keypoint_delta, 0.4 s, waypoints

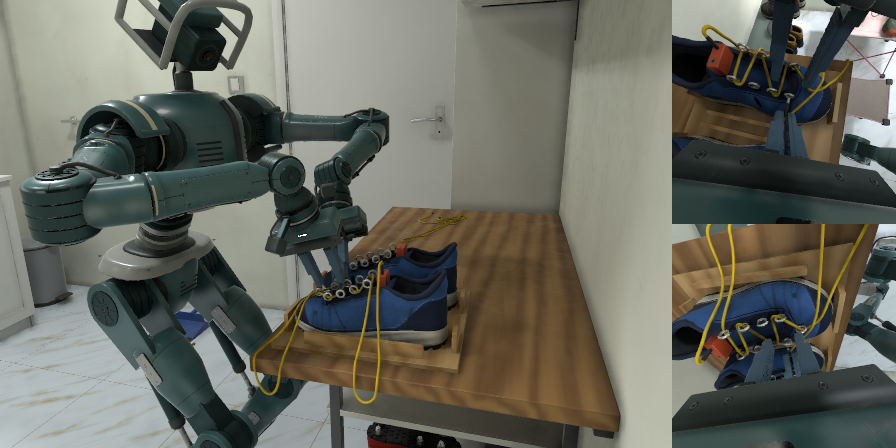R -22 325 837, 33 91 24, -93 26 26, 30. L -3 344 895, 4 78 -63, -93 26 26, 4. Base. Camera 435, -1 27 96, 100 3 0

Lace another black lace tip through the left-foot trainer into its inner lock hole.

R499501501481505505518494495 L498506498508498499499500501 B500500500
